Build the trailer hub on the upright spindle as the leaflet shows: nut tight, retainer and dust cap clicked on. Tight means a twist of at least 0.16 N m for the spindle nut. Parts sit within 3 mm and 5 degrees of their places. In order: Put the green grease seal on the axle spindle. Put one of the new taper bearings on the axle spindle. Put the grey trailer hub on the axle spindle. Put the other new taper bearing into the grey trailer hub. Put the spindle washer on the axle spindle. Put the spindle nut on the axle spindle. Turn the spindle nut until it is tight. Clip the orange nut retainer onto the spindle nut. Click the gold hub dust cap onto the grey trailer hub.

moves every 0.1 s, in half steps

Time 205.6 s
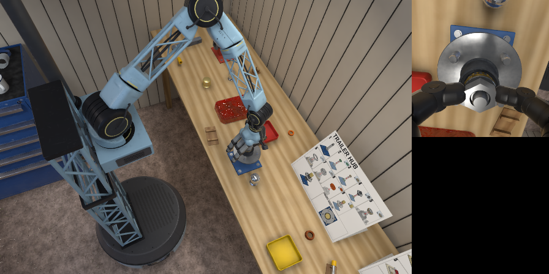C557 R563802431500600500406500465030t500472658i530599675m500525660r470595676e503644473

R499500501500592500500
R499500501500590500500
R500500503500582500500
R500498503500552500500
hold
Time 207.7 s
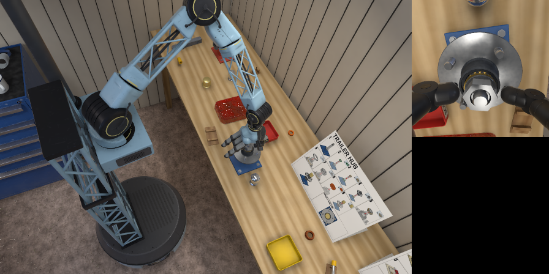C557 R563802431500600500404500472049t500463658i530620661m500535660r470619661e502645475

R500500500501404501500m500499500
R501500501500404500500i500505496
R501500501500404500500e509478457
R500498500500404500500i500502498r500501499
R500500500501402501500
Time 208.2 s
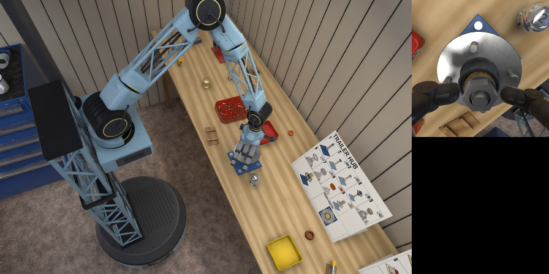C557 R563803431500600499461499408048t500463658i530625657m500534660r470624657e505639462

R500498500501398501500
R499500501501396501500
R499500501501396499500
R499500501501394499500
R497498500501394501500
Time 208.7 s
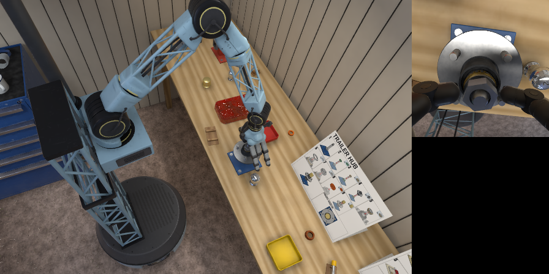C557 R563803432501600500553499415048t500463658i530624657m500534660r470625657e508633447

R500498500501394501500
R500500500501394501500
R499500499500396500500
R497500500500396500500
R497500500501394501500
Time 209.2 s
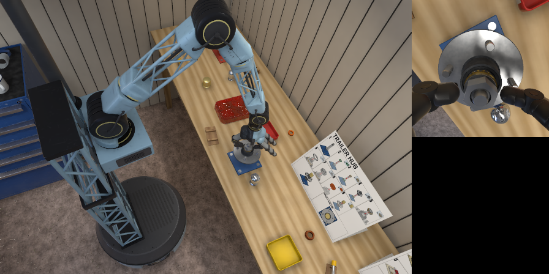C557 R562802432500600499600500497048t500463658i530624657m500534660r470625657e510631434

R499500499501394501500
R500500497501394501500
R499500499501394501500
R499500499501396501500
R499500499501396499500
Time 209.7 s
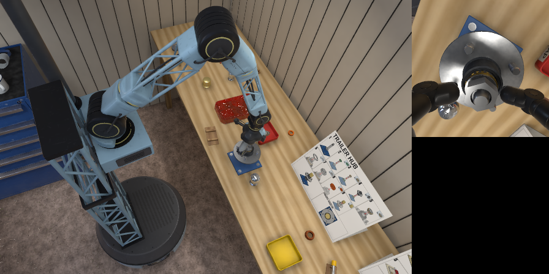C557 R562802432500600500558501582048t500463658i530624657m500534660r470625657e513631419

R500500497501394499500e507502453
R499498499501394501500
R500500497501396501500
R503500497500396500500
R501500499500394500500
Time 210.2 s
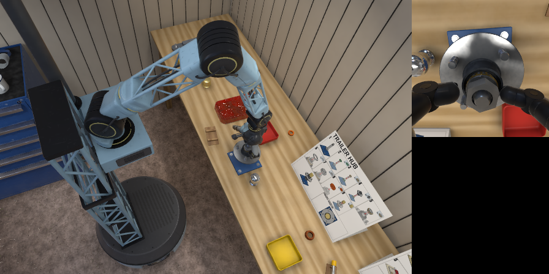C557 R562802431500600500464500593048t500463658i530624657m500534660r470625657e515632406

R500500500500394500500
R500500497501394501500
R501500499501408501500
R501500499501448499500
R500500503501484499500
